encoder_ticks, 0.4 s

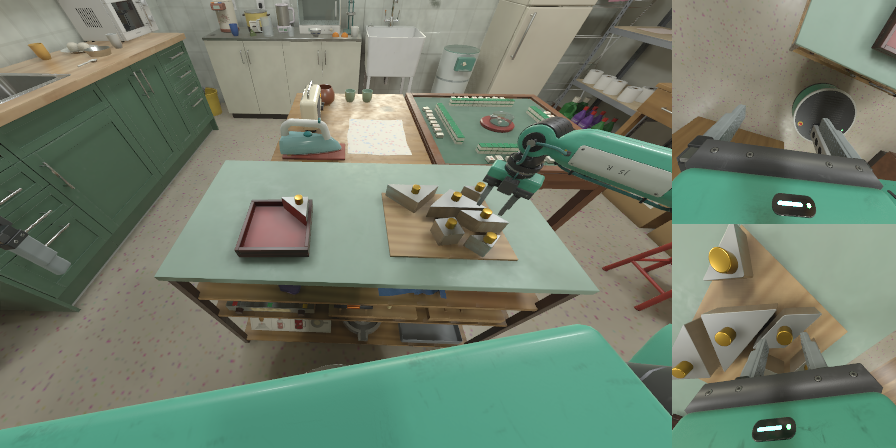R joints 105 80 -109 102 -88 84 -108, 511 -522 101, 1 1 -100, -77 -64 -1, 48. L joints 103 90 -79 127 -75 109 -141, 369 445 250, 0 0 -100, 0 -100 0, 110. Torso joints 546. Base. Camera 130 -12 554, 64 -10 -76, -15 -99 0
3241,2959,805,3211,1043,3006,815,48,3223,3078,1146,3496,1194,3288,447,110,546,0,0,2048

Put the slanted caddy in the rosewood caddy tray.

3222,2958,799,3209,1035,2983,814,48,3223,3078,1146,3496,1194,3288,447,110,546,0,0,2048
